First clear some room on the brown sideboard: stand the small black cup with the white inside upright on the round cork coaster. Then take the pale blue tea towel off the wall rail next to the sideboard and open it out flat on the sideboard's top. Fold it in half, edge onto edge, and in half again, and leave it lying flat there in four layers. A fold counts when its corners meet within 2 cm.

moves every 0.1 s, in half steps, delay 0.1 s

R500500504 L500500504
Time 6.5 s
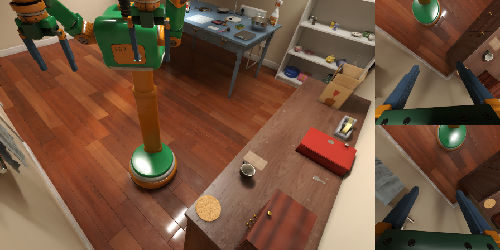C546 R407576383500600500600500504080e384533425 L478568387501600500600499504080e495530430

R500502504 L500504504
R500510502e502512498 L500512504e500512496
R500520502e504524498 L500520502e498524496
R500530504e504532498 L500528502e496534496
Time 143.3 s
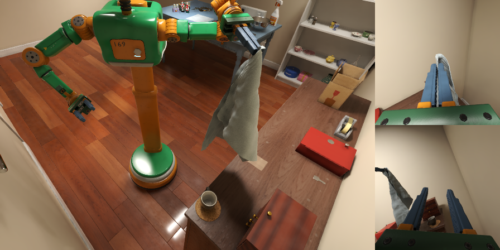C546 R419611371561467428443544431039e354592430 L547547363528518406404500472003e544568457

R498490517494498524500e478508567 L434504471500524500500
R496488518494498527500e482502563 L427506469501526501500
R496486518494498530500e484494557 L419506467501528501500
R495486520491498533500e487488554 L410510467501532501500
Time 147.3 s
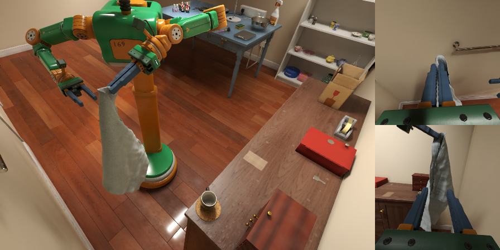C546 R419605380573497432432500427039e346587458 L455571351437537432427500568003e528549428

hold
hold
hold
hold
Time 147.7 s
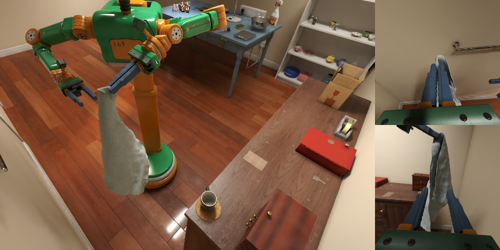C546 R419605380573497432432500427039e346587458 L455571351437537432427500568003e528549428

hold
hold
hold
hold
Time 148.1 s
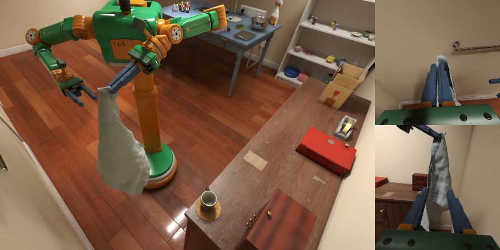C546 R419605380573497432432500427039e346587458 L455571351437537432427500568003e528549428

hold
hold
hold
hold
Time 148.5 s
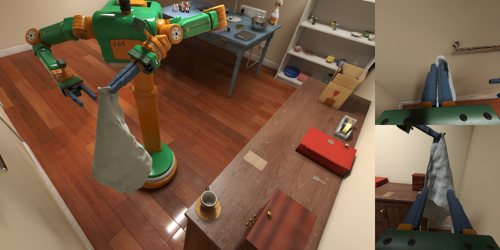C546 R419605380573497432432500427039e346587458 L455571351437537432427500568003e528549428

hold
hold
hold
hold
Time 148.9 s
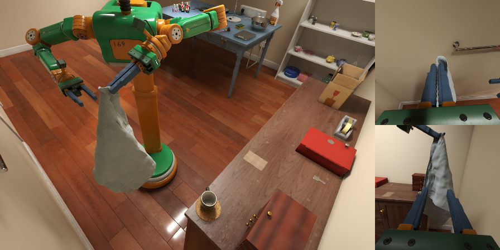C546 R419605380573497432432500427039e346587458 L455571351437537432427500568003e528549428

hold
hold
hold
hold
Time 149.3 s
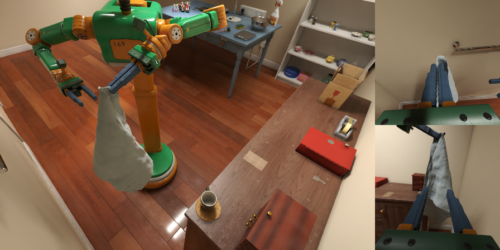C546 R419605380573497432432500427039e346587458 L455571351437537432427500568003e528549428

hold
hold
hold
hold
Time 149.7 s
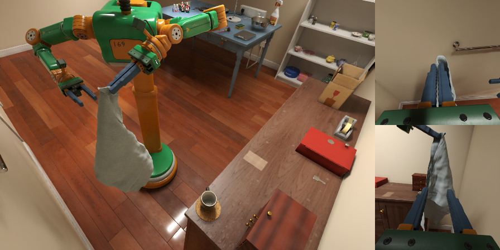C546 R419605380573497432432500427039e346587458 L455571351437537432427500568003e528549428

hold
hold
hold
hold
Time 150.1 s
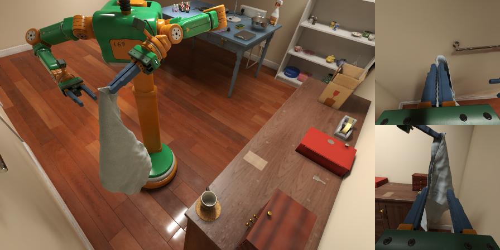C546 R419605380573497432432500427039e346587458 L455571351437537432427500568003e528549428

hold
hold
hold
hold
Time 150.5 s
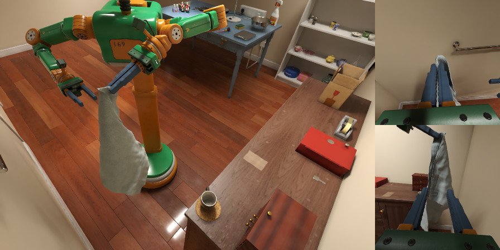C546 R419605380573497432432500427039e346587458 L455571351437537432427500568003e528549428

hold
hold
hold
hold
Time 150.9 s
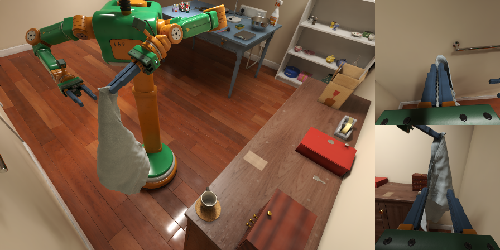C546 R419605380573497432432500427039e346587458 L455571351437537432427500568003e528549428

hold
hold
hold
hold
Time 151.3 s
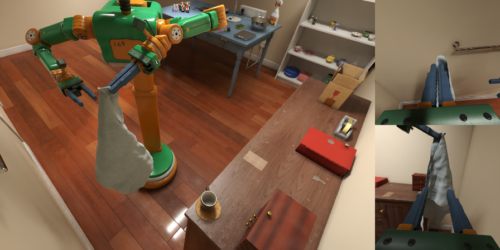C546 R419605380573497432432500427039e346587458 L455571351437537432427500568003e528549428

hold
hold
hold
hold
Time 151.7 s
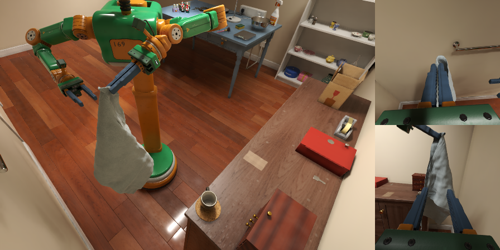C546 R419605380573497432432500427039e346587458 L455571351437537432427500568003e528549428

hold
hold
hold
hold
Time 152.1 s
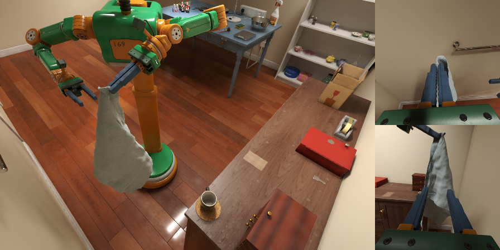C546 R419605380573497432432500427039e346587458 L455571351437537432427500568003e528549428

hold
hold
hold
hold
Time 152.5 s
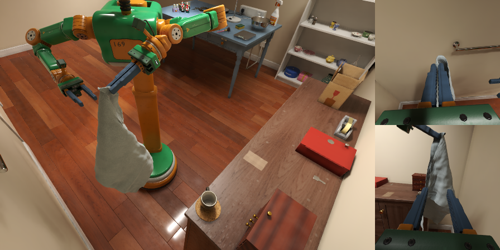C546 R419605380573497432432500427039e346587458 L455571351437537432427500568003e528549428

hold
hold
hold
hold
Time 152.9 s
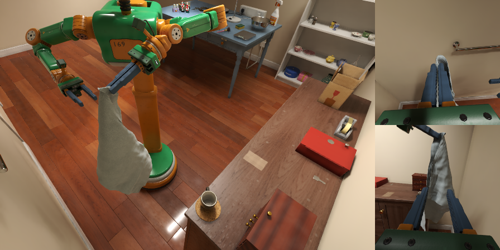C546 R419605380573497432432500427039e346587458 L455571351437537432427500568003e528549428

hold
hold
hold
hold
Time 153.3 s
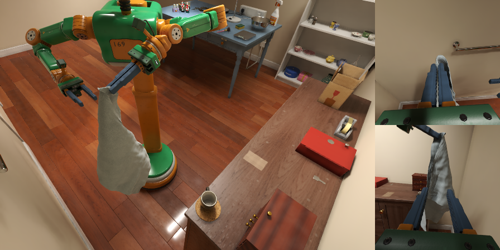C546 R419605380573497432432500427039e346587458 L455571351437537432427500568003e528549428

hold
hold
hold
hold
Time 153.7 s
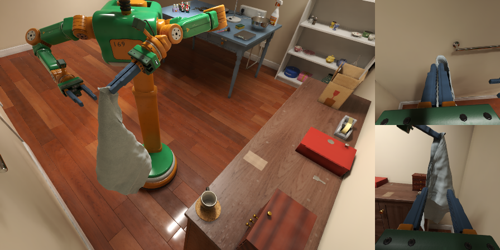C546 R419605380573497432432500427039e346587458 L455571351437537432427500568003e528549428

hold
hold
hold
hold
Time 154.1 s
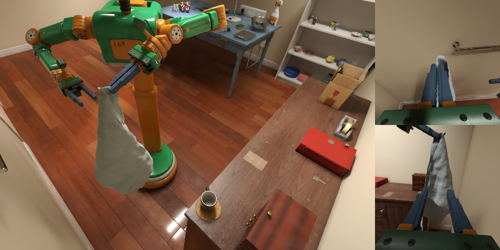C546 R419605380573497432432500427039e346587458 L455571351437537432427500568003e528549428

hold
hold
hold
L502500500498500496500
L502498498496498492500
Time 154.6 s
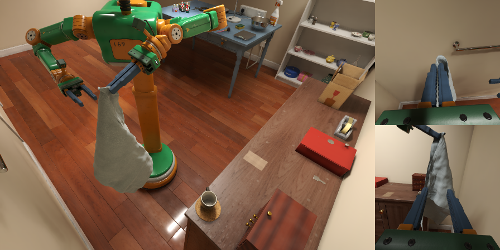C546 R419605380573497432432500427039e346587458 L455571351437537432427500568003e528549428

L504496496496498488500
R502498502 L506496492494496482500
R510494496500506500500 L506496490492494478500
R520490490502510500500 L508496488490494476500
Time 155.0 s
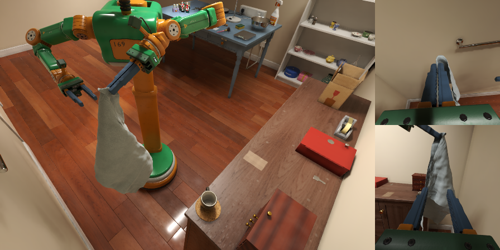C546 R419605380573497432432500427039e346587458 L456571349442541430426509566003e526546428

R530484484502514502500 L510494488490494476500
R540482480500520502500 L510494488492494476500
R544478475500522502500e588606501 L508494488492494476500
R546476473502524502500e592588479 L510494486490494476500
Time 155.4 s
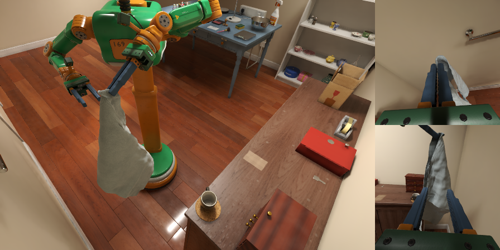C546 R426602376565497424424500435039e356606463 L457570346453546424426527562003e521541427

R546478471502524500500e594570465 L510494486490494476500
R544478471502522500500e594554459 L508494488490494476500e482498488
R540478478502520502500e588536459 L506492488490494476500e490516476
R536480484502518502500e576522465 L506492488492494476500e496534466
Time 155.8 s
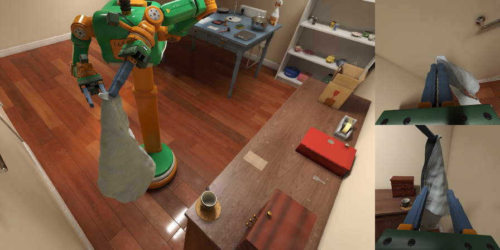C546 R436597370551499414414501449039e377622457 L459568342466548419430545556003e517538425

R526486490500514500500e554512473 L504492490492496480500e497554458
R516490494500508500500e530504482 L504494494492496486500e499568456
Re512500488 L506496498e500550472
R502498502 L504498500498498498500e500520490
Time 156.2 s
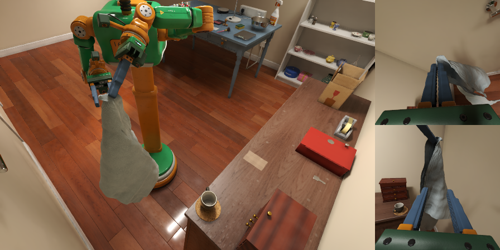C546 R442594366541500409409500459039e390626451 L460567339477548415436558550003e516549417

R500500504
L498498504
hold
hold
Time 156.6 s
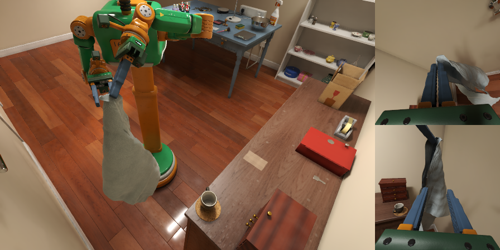C546 R442594366541500409409500459039e391626451 L461567339478547415436559549003e516551416

hold
hold
hold
hold
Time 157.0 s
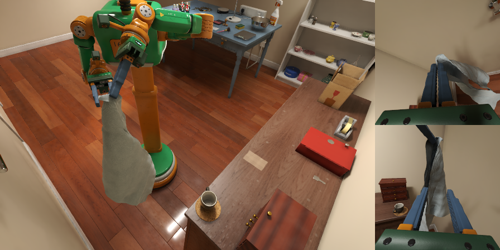C546 R443594366541500409409500459039e391626451 L461567339478547415436559549003e516551416

hold
hold
hold
hold
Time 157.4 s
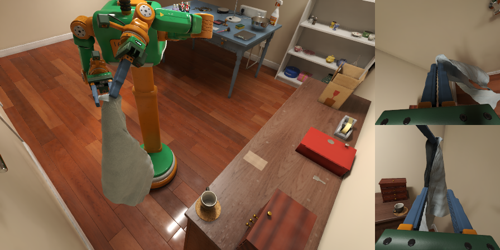C546 R442594366541500409409500459039e391626451 L461567339478547415436559549003e516551416

hold
hold
hold
hold
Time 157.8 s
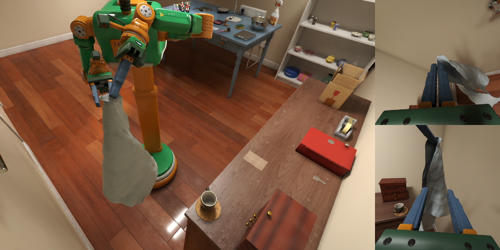C546 R442594366541500409409500459039e391626451 L461567339478547415436559549003e516551416

hold
hold
hold
hold
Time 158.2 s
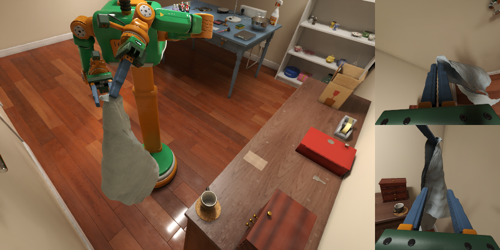C546 R442594366541500409409500459039e391626451 L461567339478547415436559549003e516551416

hold
hold
hold
hold
